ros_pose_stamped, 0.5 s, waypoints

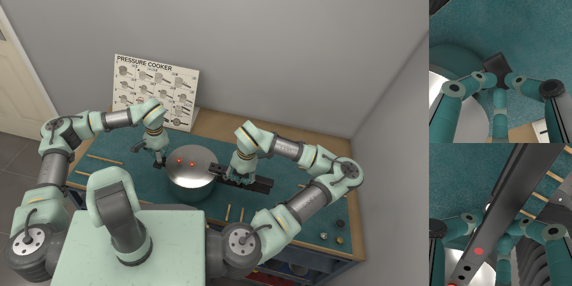R 367 -283 174, 5 -4 -100, -95 32 -6, 24, tips 0 -31 147, 10 11 142, -9 11 142. L 476 27 143, 0 0 -100, 29 96 0, 12, tips 0 15 146, 12 -7 147, -12 -7 147. Base. Camera -151 -113 976, 64 -8 -76, -3 -100 7
right_pose: {position: {x: 0.3670, y: -0.2826, z: 0.1737}, orientation: {x: -0.582, y: 0.812, z: -0.030, w: 0.012}}
right_gripper: {position: 0.0239}
right_thumb: {thumb_x: 0.0000, thumb_y: -0.0307, thumb_z: 0.1466}
right_index: {index_x: 0.0101, index_y: 0.0110, index_z: 0.1424}
right_middle: {middle_x: -0.0090, middle_y: 0.0112, middle_z: 0.1419}
left_pose: {position: {x: 0.4764, y: 0.0266, z: 0.1432}, orientation: {x: -0.147, y: -0.989, z: 0.000, w: 0.000}}
left_gripper: {position: 0.0124}
left_thumb: {thumb_x: 0.0000, thumb_y: 0.0145, thumb_z: 0.1463}
left_index: {index_x: 0.0118, index_y: -0.0070, index_z: 0.1469}
left_middle: {middle_x: -0.0122, middle_y: -0.0074, middle_z: 0.1467}
base: {forward: 0.0000, left: 0.0000, turn_left: 0.000}

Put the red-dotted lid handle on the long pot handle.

right_pose: {position: {x: 0.3670, y: -0.2826, z: 0.1697}, orientation: {x: -0.582, y: 0.812, z: -0.034, w: 0.007}}
right_gripper: {position: 0.0098}
right_thumb: {thumb_x: 0.0000, thumb_y: -0.0034, thumb_z: 0.1346}
right_index: {index_x: 0.0127, index_y: -0.0069, index_z: 0.1382}
right_middle: {middle_x: -0.0105, middle_y: -0.0075, middle_z: 0.1375}
left_pose: {position: {x: 0.4763, y: 0.0263, z: 0.1431}, orientation: {x: -0.151, y: -0.989, z: -0.001, w: -0.001}}
left_gripper: {position: 0.0125}
left_thumb: {thumb_x: 0.0000, thumb_y: 0.0153, thumb_z: 0.1467}
left_index: {index_x: 0.0121, index_y: -0.0072, index_z: 0.1470}
left_middle: {middle_x: -0.0122, middle_y: -0.0073, middle_z: 0.1471}
base: {forward: -0.0003, left: -0.0002, turn_left: -0.001}
